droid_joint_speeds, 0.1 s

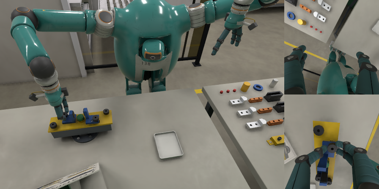R joints 71 100 -64 107 -79 80 19, 398 -444 965, 0 0 -100, -99 -11 0, 21, tips 0 -19 145, 12 18 147, -12 19 147. L joints 110 95 -61 128 -55 102 -2, 300 270 1152, 1 0 -100, 42 -91 1, 126, tips 0 75 145, 12 -74 147, -12 -74 147. Torso joints 470. Base. Camera 918 -227 1548, -70 15 -70, 19 98 2

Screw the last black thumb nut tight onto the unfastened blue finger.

[0.08, -0.04, -0.18, -0.04, -0.01, -0.05, 1.84, 0.98, 0.000, 0.041, -0.021, 0.000, -0.033, -0.013, 0.000, -0.030, -0.011, -0.07, -0.02, -0.04, 0.00, -0.04, -0.04, -0.02, 0.00, 0.000, 0.000, 0.000, 0.000, 0.000, 0.000, 0.000, 0.000, 0.000, 0.012, 0.000, 0.000, 0.00]
